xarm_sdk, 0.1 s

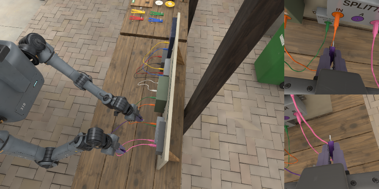R 588 -173 304, 49 -5 -87, -10 -100 0, 11. L 647 47 218, 50 0 -87, -1 -100 0, 12. Base. Camera 724 -323 1242, -8 47 -88, 99 16 0
right.set_servo_cartesian([587.9, -173.5, 303.7, -179.9, -29.7, -5.7])
right.set_gripper_position(102)
left.set_servo_cartesian([647.1, 47.0, 218.0, -179.8, -29.7, -0.6])
left.set_gripper_position(105)
base.move(0.0, 0.0, 0.0)

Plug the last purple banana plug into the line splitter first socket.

right.set_servo_cartesian([630.4, -180.9, 329.5, -179.8, -30.0, -2.7])
right.set_gripper_position(3)
left.set_servo_cartesian([655.2, 47.5, 223.9, -179.7, -29.9, -0.4])
left.set_gripper_position(4)
